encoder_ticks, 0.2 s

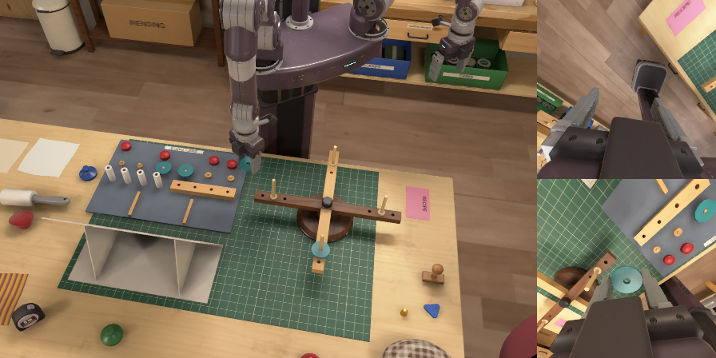R joints 34 29 25 128 4 -1 30, 271 -330 189, -1 0 -100, -93 -38 0, 53. L joints 35 13 10 132 0 25 -34, 286 344 313, 0 0 -100, 0 -100 0, 94. Torso joints 940. Base. Camera 1168 -664 1311, -57 25 -78, 42 91 -1
2432,2378,2331,3501,2093,2032,2392,53,2443,2192,2164,3555,2045,2330,1656,94,940,0,0,2048

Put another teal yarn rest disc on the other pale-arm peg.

2284,2324,2344,3481,2051,2094,2741,46,2445,2192,2164,3556,2048,2329,1651,94,940,0,0,2048
